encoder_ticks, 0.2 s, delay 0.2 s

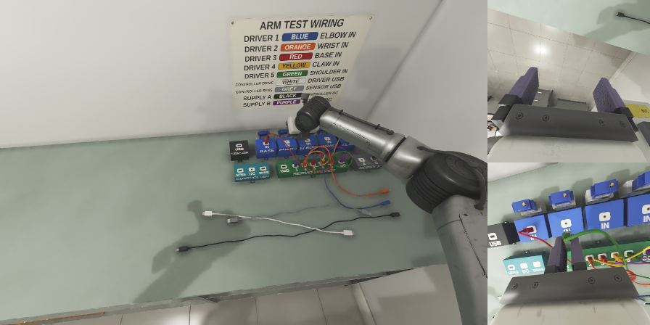R joints 84 37 -91 68 70 -63 40, 728 -298 967, 45 -3 -89, -7 -100 0, 11. L joints 159 76 -126 128 121 -106 52, 311 366 1218, 0 0 -100, 0 -100 0, 94. Torso joints 329. Base. Head -10 52. Camera 234 -13 1471, 61 -11 -79, -17 -98 0
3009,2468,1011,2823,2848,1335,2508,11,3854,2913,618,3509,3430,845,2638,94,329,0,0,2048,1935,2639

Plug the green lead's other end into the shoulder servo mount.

2987,2422,1004,2741,2848,1372,2483,0,3853,2915,617,3511,3427,846,2638,94,331,0,0,2048,1936,2639
